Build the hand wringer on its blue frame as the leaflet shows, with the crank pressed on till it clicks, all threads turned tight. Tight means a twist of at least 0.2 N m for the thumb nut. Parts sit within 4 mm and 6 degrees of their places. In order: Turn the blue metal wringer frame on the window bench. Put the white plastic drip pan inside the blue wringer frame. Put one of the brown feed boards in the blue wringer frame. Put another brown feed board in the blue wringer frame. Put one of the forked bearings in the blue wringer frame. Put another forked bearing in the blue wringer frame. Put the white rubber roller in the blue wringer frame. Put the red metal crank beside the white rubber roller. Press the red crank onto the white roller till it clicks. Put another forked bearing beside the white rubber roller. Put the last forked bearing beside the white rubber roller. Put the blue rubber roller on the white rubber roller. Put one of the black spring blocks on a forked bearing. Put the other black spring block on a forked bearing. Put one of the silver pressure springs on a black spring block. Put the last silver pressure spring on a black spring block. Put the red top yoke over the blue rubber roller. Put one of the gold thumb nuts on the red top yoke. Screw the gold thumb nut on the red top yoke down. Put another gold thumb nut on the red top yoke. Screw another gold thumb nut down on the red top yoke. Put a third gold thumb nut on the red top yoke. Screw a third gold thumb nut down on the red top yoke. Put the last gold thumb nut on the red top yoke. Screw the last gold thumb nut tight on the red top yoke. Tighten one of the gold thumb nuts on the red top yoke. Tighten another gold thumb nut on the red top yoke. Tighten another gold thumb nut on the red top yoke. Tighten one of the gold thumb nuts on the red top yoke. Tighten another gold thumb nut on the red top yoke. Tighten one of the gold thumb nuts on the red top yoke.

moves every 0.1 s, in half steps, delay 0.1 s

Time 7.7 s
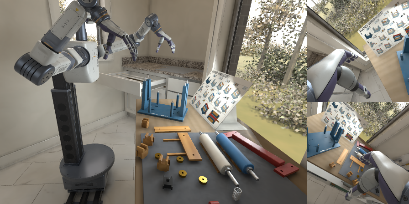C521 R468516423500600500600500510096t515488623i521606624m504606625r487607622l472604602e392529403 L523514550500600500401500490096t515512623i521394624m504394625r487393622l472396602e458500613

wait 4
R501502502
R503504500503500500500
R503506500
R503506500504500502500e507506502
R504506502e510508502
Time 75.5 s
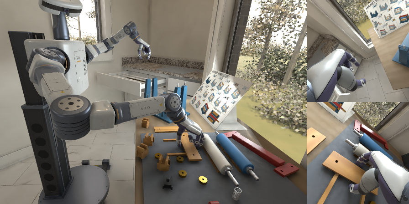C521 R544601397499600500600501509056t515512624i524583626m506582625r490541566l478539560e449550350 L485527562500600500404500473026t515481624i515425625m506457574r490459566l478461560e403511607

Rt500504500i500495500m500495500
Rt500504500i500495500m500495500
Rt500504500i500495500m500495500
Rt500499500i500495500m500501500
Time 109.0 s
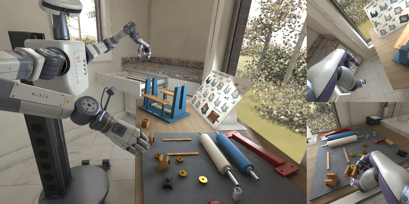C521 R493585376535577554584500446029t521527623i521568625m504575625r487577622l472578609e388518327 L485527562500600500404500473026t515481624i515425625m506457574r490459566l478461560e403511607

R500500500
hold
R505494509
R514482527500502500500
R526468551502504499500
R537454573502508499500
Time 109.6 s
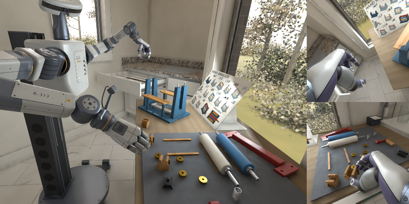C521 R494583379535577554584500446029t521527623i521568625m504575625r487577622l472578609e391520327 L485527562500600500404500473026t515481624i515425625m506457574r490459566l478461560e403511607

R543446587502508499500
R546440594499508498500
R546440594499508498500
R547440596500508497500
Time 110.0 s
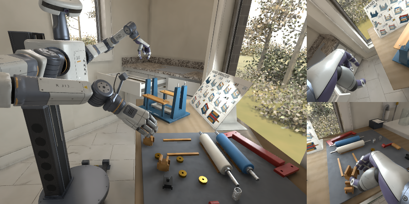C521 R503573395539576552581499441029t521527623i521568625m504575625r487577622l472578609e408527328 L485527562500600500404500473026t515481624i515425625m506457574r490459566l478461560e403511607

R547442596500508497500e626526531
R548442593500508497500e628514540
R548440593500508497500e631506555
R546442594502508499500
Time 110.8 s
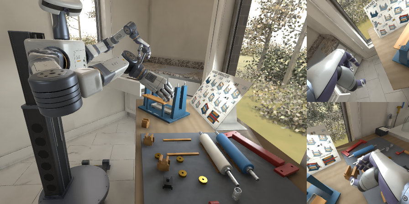C521 R521551430546575548574497433029t521527623i521568625m504575625r487577622l472578609e454530350 L485527562500600500404500473026t515481624i515425625m506457574r490459566l478461560e403510607

R546440594500508497500e587470597
R546440594500508497500e578470604
R548440593500508497500e568468605
R546442594500508497500e558464605
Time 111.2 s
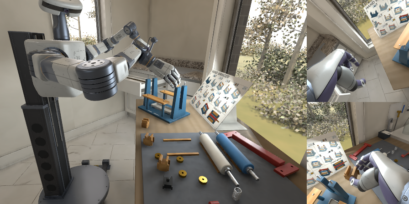C521 R530540448549574545571496429029t521527623i521568625m504575625r487577622l472578609e469524369 L485527562500600500404500473026t515481624i515425625m506457574r490459566l478461560e403511607

R546452594500508497500e549466607
R544474591500508497500e540476602
R536514572
R522556539
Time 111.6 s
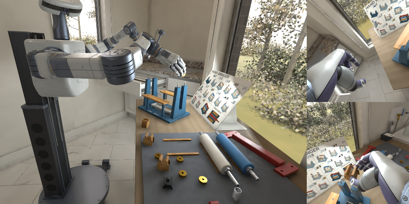C521 R539532465553574543567495426029t521527623i521568625m504575625r487577622l472578609e477519388 L485527562500600500404500473026t515481624i515425625m506457574r490459566l478461560e403511607

R508582509
R500574497
R497548497
R498522501
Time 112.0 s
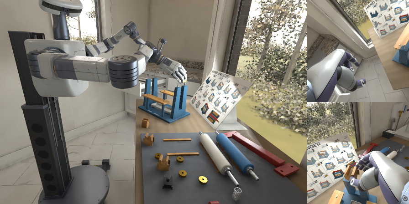C521 R540545468553573543567495425029t521527623i521568625m504575625r487577622l472578609e478527388 L485527562500600500404500473026t515481624i515425625m506457574r490459566l478461560e403511607

Re500496500
hold
hold
hold
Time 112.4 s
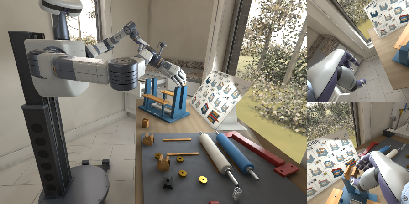C521 R540547469553573543567495426029t521527623i521568625m504575625r487577622l472578609e477526388 L485527562500600500404500473026t515481624i515425625m506457574r490459566l478461560e403510607

hold
R500502500
R500506500500502500500
R499510498
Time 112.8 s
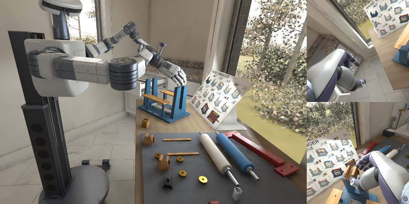C521 R540547468553573542566495425029t521527623i521568625m504575625r487577622l472578609e477527388 L485527562500600500404500473026t515481624i515425625m506457574r490459566l478461560e403510607

R500510500
R500510500
R500510500
hold
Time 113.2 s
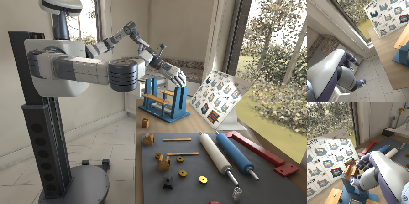C521 R540549468553573542566495425029t521527623i521568625m504575625r487577622l472578609e477528388 L485527562500600500404500473026t515481624i515425625m506457574r490459566l478461560e403510607

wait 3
R498500501
R498502501
R498506501
R500508500
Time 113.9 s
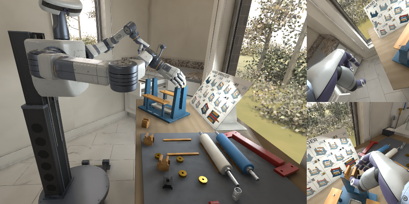C521 R540550468553573542566495425029t521527623i521568625m504575625r487577622l472578609e477528388 L485527562500600500404500473026t515481624i515425625m506457574r490459566l478461560e403510607

R500508500
hold
R500502500
hold
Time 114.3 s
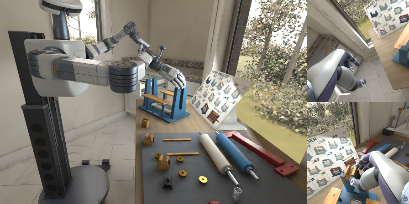C521 R540551468553573542566495425029t521527623i521568625m504575625r487577622l472578609e477529388 L485527562500600500404500473026t515481624i515425625m506457574r490459566l478461560e403510607

hold
R500522500
R500544500
R500562500e497526497
R503564500
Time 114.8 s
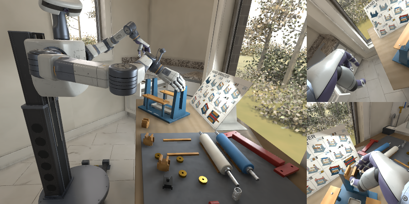C521 R540558469553573542566495425029t521527623i521568625m504575625r487577622l472578609e477532388 L485527562500600500404500473026t515481624i515425625m506457574r490459566l478461560e403511607

R502568499
R500568500
R500568500
R502568499e494530499
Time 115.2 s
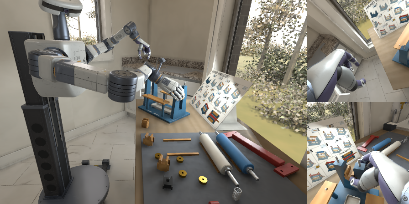C521 R540570468553573542566495425029t521527623i521568625m504575625r487577622l472578609e476539388 L485527562500600500404500473026t515481624i515425625m506457574r490459566l478461560e403511607

R502566499e494526499
R500560500e496522501
R500546500
R500534500
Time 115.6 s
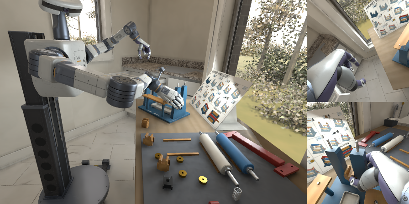C521 R540582468553573542566495425030t521527623i521568625m504575625r487577622l472578609e475544388 L485527562500600500404500473026t515481624i515425625m506457574r490459566l478461560e403511607

R500518500
hold
hold
hold
R500486500t501503499i500500501
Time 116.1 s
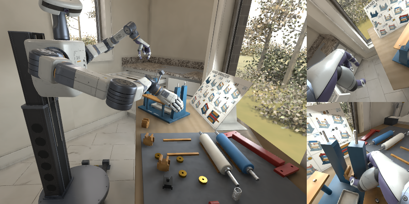C521 R540584468553573542566495425030t521527623i521568625m504575625r487577622l472578609e475545388 L485527562500600500404500473026t515481624i515425625m506457574r490459566l478461560e403511607

R500470500t500499500i500499500
R500446500t500498500i500502500m500502500r500502500l500502500
R500430500t500497500i500502499e507464499
R500410500m500499500r500499500l500501500e507454496
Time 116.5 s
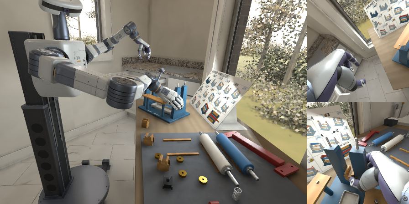C521 R540578468553573542566495425032t521525623i521569625m504576625r487577622l472579609e476541388 L485527562500600500404500473026t515481624i515425625m506457574r490459566l478461560e403511607

R500400500t499497501i500505500m500499500e507446496
R500398500t497496501l500499500e506450498
R502406499t495496501e506450501
R500426500
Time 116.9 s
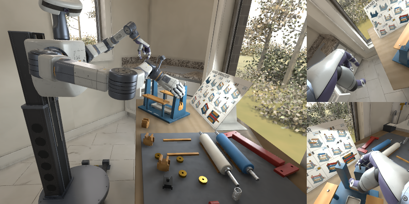C521 R540559468553573542566495425038t519521624i521574625m504576625r487576622l472579609e477532388 L485527562500600500404500473026t515481624i515425625m506457574r490459566l478461560e403511607

R500450500t497498500i500501500l500499500
R500474500
hold
hold
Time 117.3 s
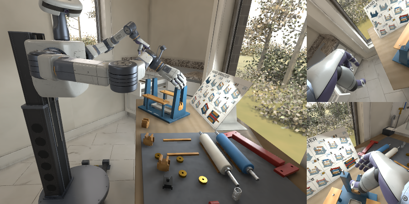C521 R540551468553573542566495425041t516519624i521575625m504576625r487576622l472578609e477528388 L485527562500600500404500473026t515481624i515425625m506457574r490459566l478461560e403511606

hold
R496468493500494500500
R493442482500486500500
R488442466500472500500
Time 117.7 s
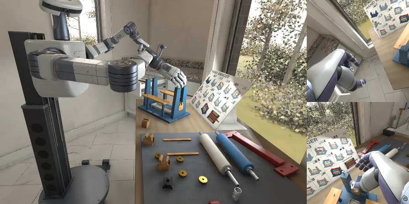C521 R540545467552573544569495427041t515519624i521575625m504576625r487576622l472578609e477526386 L485527563500600500404500473026t515481624i515425625m506457574r490459566l478461560e403511606

R480474454498462501500e465492413
R478504445498456501500e452508397
R478522445501456502500e445514398
R478534448501456502500
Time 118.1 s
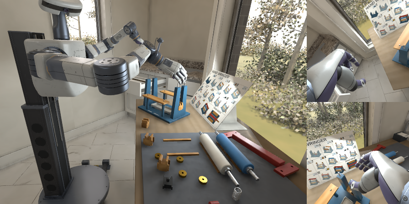C521 R536544458538574555585495448041t515519624i521575625m504576625r487576622l472578609e469527368 L485527562500600500404500473026t515481624i515425625m506457574r490459566l478461560e403511607

R479534450501456502500
R479534450498454501500
R480536447500454503500
R480534447498456501500
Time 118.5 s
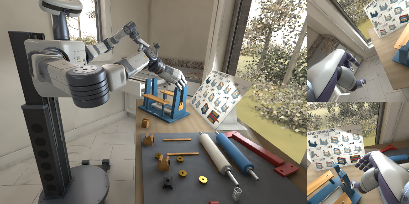C521 R531550449519575564597496475041t515519624i521575625m504576625r487576622l472578609e457530353 L485527562500600500404500473026t515481624i515425625m506457574r490459566l478461560e403511607

R481534448498456501500
R479534450498456501500
R481536451501456502500
R479536450500456500500
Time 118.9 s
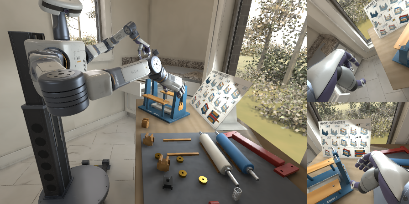C521 R526557440500575566600498503041t515519624i521575625m504576625r487576622l472578609e447532344 L485527562500600499404500473026t515481624i515425625m506457574r490459566l478461560e403511607

R479536450498456501500
R479534450498454501500
R481534451498454501500
R479534452500454500500e493518498
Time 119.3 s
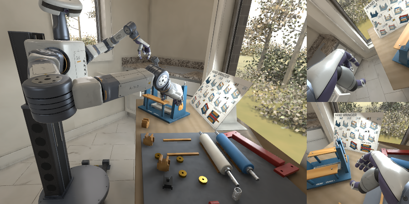C521 R522564430480575563595499531041t515519624i521575625m504576625r487576622l472578609e443535342 L485527562500600500404500473026t515481624i515425625m506457574r490459566l478461560e403511607

R478534454499454498500e498514501
R478534454499454498500
R479534455499454498500
R479536455500456500500
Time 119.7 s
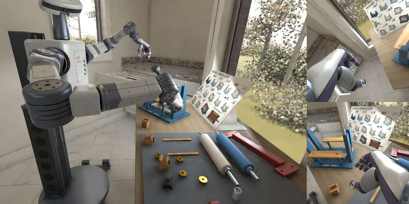C521 R517570421463576554582499558041t515519624i521575625m504576625r487576622l472578609e443538342 L485527562500600500404500473026t515481624i515425625m506457574r490459566l478461560e403511607

R480536454498456501500
R478536454498456501500
R478534454497454500500
R478534454497454500500
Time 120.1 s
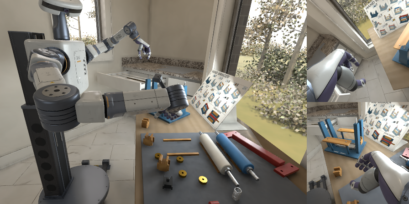C521 R512577412449576541562499579041t515519624i521575625m504576625r487576622l472578609e446541345 L485527562500600500404500473026t515481624i515425625m506457574r490459566l478461560e403511607

R479536455497454500500
R480534457498456501500
R480532460500460500500
R483524467499468498500
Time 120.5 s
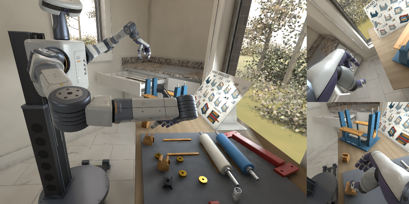C521 R508583403440576524537500593041t515519624i521575625m504576625r487576622l472578609e451544350 L485527562500600500404500473026t515481624i515425625m506457574r490459566l478461560e403511607

R487518477499478498500
hold
R497504497498496501500
R500500500
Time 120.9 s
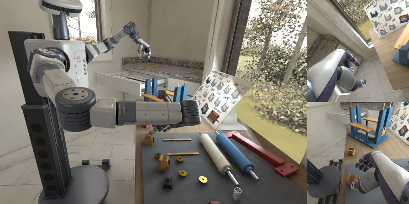C521 R506586399438576518528500596041t515519624i521575625m504576625r487576622l472578609e453545352 L485527562500600500404500473026t515481624i515425625m506457574r490459566l478461560e403511607

hold
hold
R500518500e501500502
R500534500
